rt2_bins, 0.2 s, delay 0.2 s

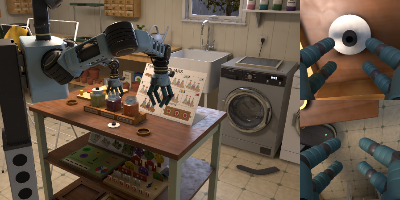R 474 -252 231, 0 0 -100, 39 -92 0, 22, tips 19 -19 131, 19 19 131, -19 19 131, -19 -19 131. L 501 403 41, 0 0 -100, 38 -92 0, 38, tips 19 27 131, 19 -27 131, -19 -27 131, -19 26 131. Base. Camera -111 -1317 678, 42 84 -34, 89 -45 1

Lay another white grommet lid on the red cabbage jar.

0 128 128 128 128 128 128 204 128 128 128 128 128 128 128 128 128 128 128 128 128 128 127 128 128 128 214 128 128 127 128 129 126 128 129 126 128 127 126 128 128 128
